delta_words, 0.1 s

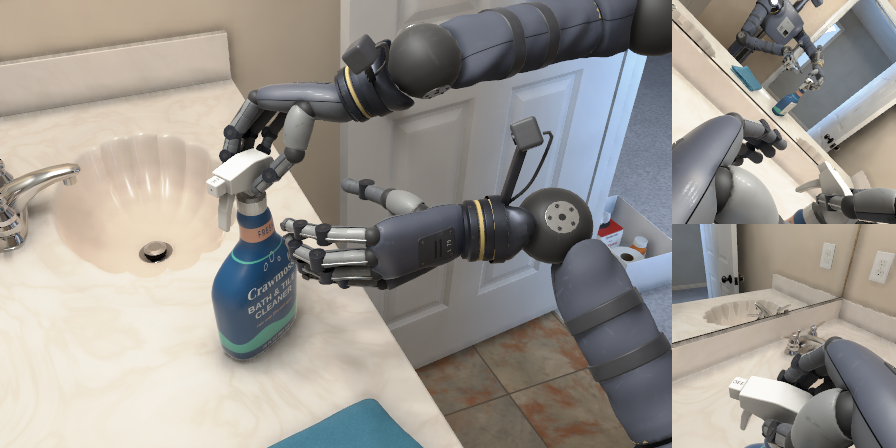R -96 417 643, -49 80 -34, -78 -24 57, 21, tips 16 28 124, 22 65 126, 4 63 125, -13 62 122, -28 60 109. L -11 413 576, -80 9 59, 59 0 80, 81, tips 15 1 125, 21 -95 125, 4 -95 125, -12 -96 122, -28 -97 106. Camera 663, 0 60 80, 100 0 0

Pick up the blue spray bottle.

R left 1 up 28 tipaway 0 close 15t504543478i498474490m500489495r501493498l500501500 L left 17 up 10 away 11 close 1t500500500i500499500m500500500r500500500
